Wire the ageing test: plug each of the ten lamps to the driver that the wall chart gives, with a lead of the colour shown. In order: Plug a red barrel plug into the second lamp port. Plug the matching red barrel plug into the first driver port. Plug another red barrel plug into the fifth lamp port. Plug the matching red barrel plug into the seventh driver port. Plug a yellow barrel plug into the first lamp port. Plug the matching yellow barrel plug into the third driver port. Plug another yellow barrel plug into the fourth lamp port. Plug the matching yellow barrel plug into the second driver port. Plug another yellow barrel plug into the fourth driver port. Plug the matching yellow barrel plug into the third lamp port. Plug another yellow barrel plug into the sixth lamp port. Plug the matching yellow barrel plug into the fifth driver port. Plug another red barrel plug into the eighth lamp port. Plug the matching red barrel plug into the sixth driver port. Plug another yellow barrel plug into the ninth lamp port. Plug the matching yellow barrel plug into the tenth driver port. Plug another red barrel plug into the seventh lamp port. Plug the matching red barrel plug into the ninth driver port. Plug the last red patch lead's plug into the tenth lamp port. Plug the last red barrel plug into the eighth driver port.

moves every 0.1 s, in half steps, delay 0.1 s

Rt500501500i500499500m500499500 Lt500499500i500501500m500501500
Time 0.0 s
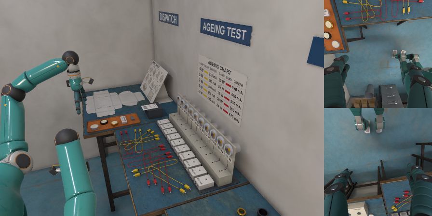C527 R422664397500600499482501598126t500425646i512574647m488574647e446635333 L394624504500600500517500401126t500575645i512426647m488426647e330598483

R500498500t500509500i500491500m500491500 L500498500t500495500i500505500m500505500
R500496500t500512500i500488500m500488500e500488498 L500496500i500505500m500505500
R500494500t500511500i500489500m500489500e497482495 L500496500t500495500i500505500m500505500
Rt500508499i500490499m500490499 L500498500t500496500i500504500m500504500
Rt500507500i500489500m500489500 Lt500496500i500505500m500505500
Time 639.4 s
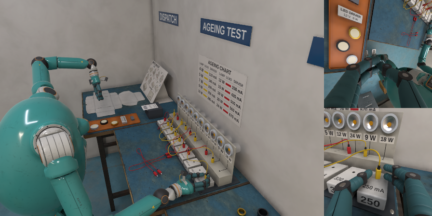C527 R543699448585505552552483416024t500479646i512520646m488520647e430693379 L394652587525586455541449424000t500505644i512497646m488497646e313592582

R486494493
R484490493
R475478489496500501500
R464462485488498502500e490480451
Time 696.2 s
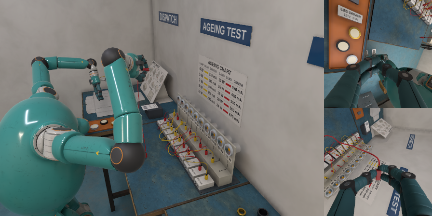C527 R481573472531543585490412547006t500489644i512512646m488512646e475600369 L394652587525586455541449424000t500505644i512497646m488497646e313592582

hold
hold
hold
hold
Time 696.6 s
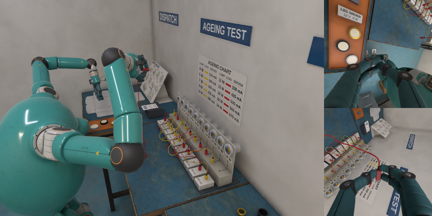C527 R481573472531543585490412547006t500489644i512512646m488512646e475600369 L394652587525586455541449424000t500505644i512497646m488497646e313592582

hold
hold
hold
hold
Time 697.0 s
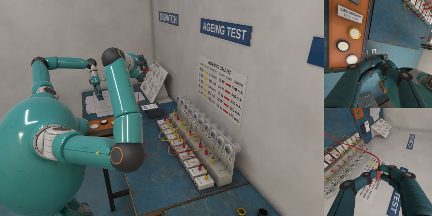C527 R481573472531543585490412547006t500489644i512512646m488512646e475600369 L394652587525586455541449424000t500505644i512497646m488497646e313592582

hold
hold
hold
hold
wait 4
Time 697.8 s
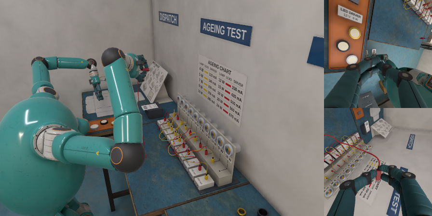C527 R481573472531543585490412547006t500489644i512512646m488512646e475600369 L394652587525586455541449424000t500505644i512497646m488497646e313592582

hold
hold
hold
hold
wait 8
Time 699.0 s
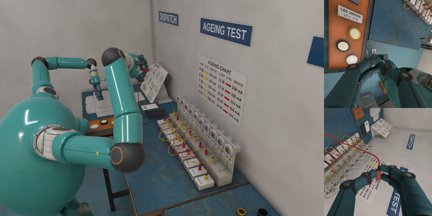C527 R481573472531543585490412547006t500489644i512512646m488512646e475600369 L394652587525586455541449424000t500505644i512497646m488497646e313592582

hold
hold
hold
hold
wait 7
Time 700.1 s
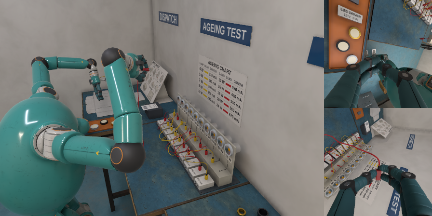C527 R481573472531543585490412547006t500489644i512512646m488512646e475600369 L394652587525586455541449424000t500505644i512497646m488497646e313592582

hold
hold
hold
hold
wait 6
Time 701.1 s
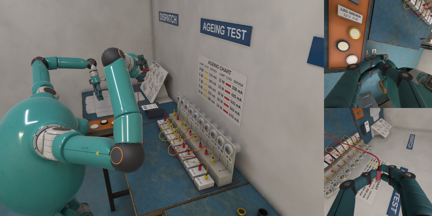C527 R481573472531543585490412547006t500489644i512512646m488512646e475600369 L394652587525586455541449424000t500505644i512497646m488497646e313592582

hold
hold
hold
hold
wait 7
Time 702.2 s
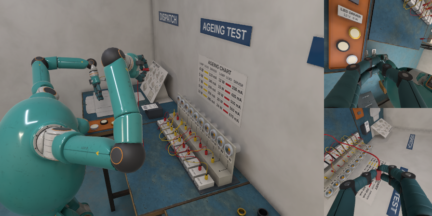C527 R481573472531543585490412547006t500489644i512512646m488512646e475600369 L394652587525586455541449424000t500505644i512497646m488497646e313592582

hold
hold
hold
hold
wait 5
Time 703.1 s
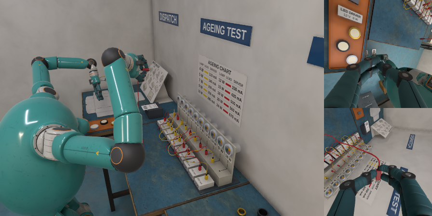C527 R481573472531543585490412547006t500489644i512512646m488512646e475600369 L394652587525586455541449424000t500505644i512497646m488497646e313592582

hold
hold
hold
hold
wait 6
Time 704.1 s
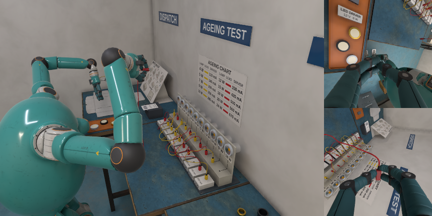C527 R481573472531543585490412547006t500489644i512512646m488512646e475600369 L394652587525586455541449424000t500505644i512497646m488497646e313592582

hold
hold
hold
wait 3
R500504500
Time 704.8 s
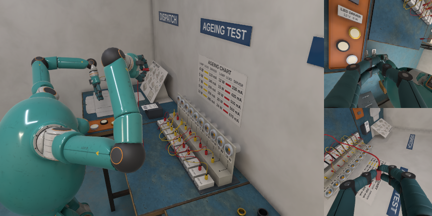C527 R481573472531543585490412547006t500489644i512512646m488512646e475600369 L394652587525586455541449424000t500505644i512497646m488497646e313592582

R502508502
R506514501
R510518500
R512522500
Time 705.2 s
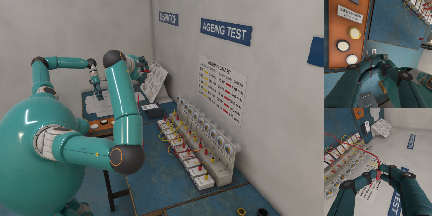C527 R482575472531543585491412547006t500489644i512512646m488512646e475600369 L394652587525586455541449424000t500505644i512497646m488497646e313592582

R513524502
R513526502
R515528501
R514534499e487514478
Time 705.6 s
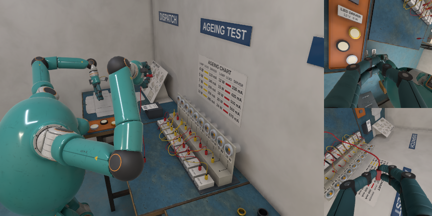C527 R484581472531542585490412547006t500489644i512512646m488512646e474604366 L394652587525586455541449424000t500505644i512497646m488497646e313592582

R516542497
R516546497
R516546497
R514536497
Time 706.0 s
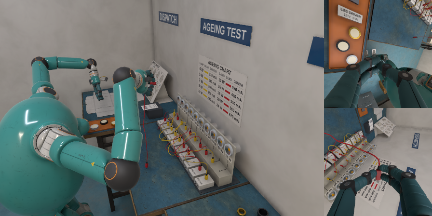C527 R487589472531542585490412547006t500489644i512512646m488512646e471608362 L394652587525586455541449424000t500505644i512497646m488497646e313592582

R512526498
R520532496500502502500
R531550494503506505500
R545568489509516513500
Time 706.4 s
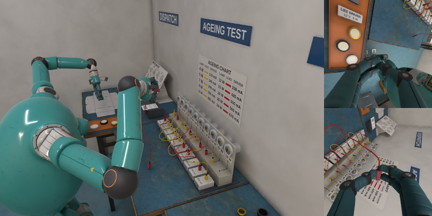C527 R492597471531542585492412547006t500489644i512512646m488512646e470613359 L394652587525586455541449424000t500505644i512497646m488497646e313592582

R556578487514528520500
R562582486522536526500
R566582485529544531500
R570580484533546532500
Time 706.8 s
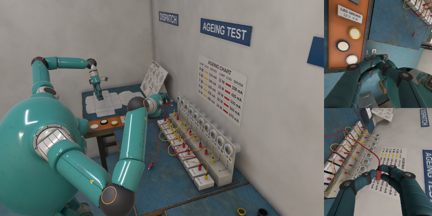C527 R504614468543538582516407534006t500489644i512512646m488512646e467625355 L394652587525586455541449424000t500505644i512497646m488497646e313592582

R572578484537546531500
R576578481539546533500
R578576480543546530500
R578574480544544528500
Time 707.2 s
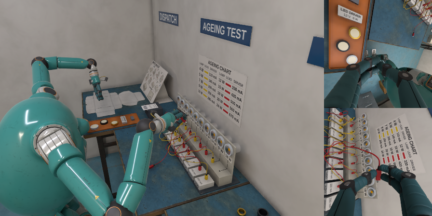C527 R518629465559530575542409504006t500489644i512512646m488512646e464646358 L394652587525586455541449424000t500505644i512497646m488497646e313592582

R578576480548542527500
R577576479550540525500
R575578479551538522500
R574580481555538520500
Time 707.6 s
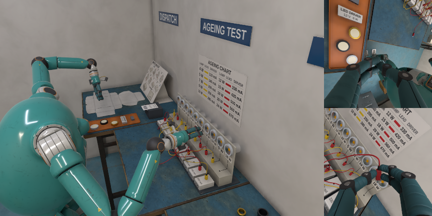C527 R535646460576520562553426459006t500489644i512512646m488512646e456672370 L394652587525586455541449424000t500505644i512497646m488497646e313592582

R572582482556536517500
R566586485556532515500
R561588488555530511500
R551586492547526509500
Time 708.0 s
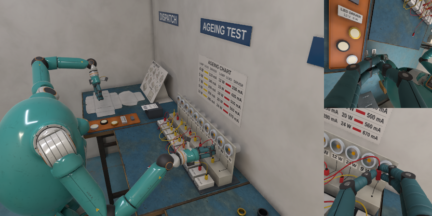C527 R552666456589508545545463419006t500489644i512512646m488512646e443691392 L394652587525586455541449424000t500505644i512497646m488497646e313592582

R540580496536520507500
R528562498525512503500
R518546500513508502500
R510526500504504499500
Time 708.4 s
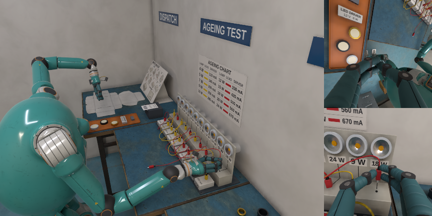C527 R559681455594503535535485408006t500489644i512512646m488512646e436696409 L394652587525586455541449424000t500505644i512497646m488497646e313592582

R506514501
R502508500
hold
hold
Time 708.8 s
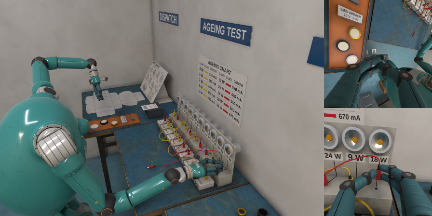C527 R560684455594502534534486407006t500489644i512512646m488512646e436696411 L394652587525586455541449424000t500505644i512497646m488497646e313592582

hold
R500504500
R500508502
R498516502
R498518502
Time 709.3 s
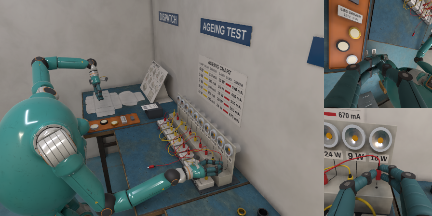C527 R560685455594502534534486407006t500489644i512512646m488512646e436696411 L394652587525586455541449424000t500505644i512497646m488497646e313592582

R498520500
R500516500
R500512500
R500506500
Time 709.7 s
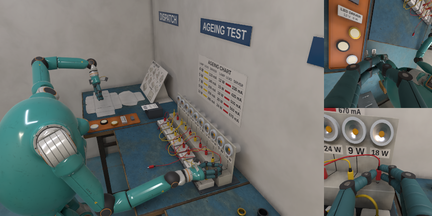C527 R560689455594502534534486407006t500489644i512512646m488512646e435697411 L394652587525586455541449424000t500505644i512497646m488497646e313592582

R500504500
hold
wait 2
R500502500t500511496i500491497m500491497
R498504500t500511495
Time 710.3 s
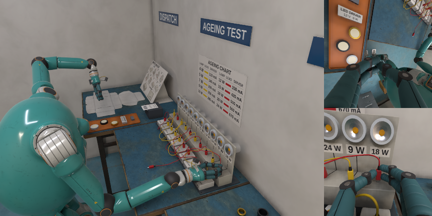C527 R560690455594502534534486407006t500489644i512512646m488512646e435697411 L394652587525586455541449424000t500505644i512497646m488497646e313592582

R498508500m500490496
R498512500t500511495i500490496
R500518500
R500522498500500502500
